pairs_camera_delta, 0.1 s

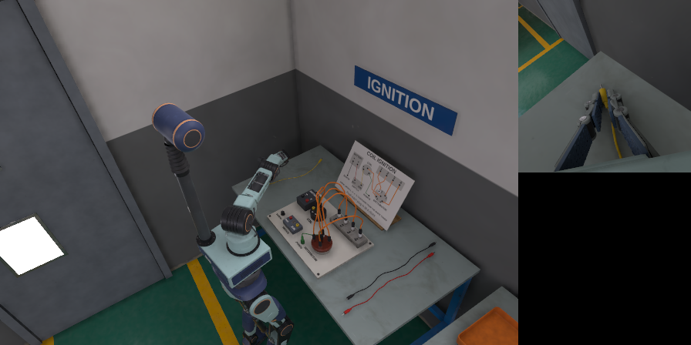R -35 69 2245, -61 57 55, 5 -66 75, 12. Base. Camera 1518, -14 -75 -65

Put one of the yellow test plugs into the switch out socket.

position x=+1 y=-6 z=-7 rotation rx=-0.1 ry=+0.3 rz=-0.4 grip=-11 | base forward=+0 left=+0 turn_left=+0.0
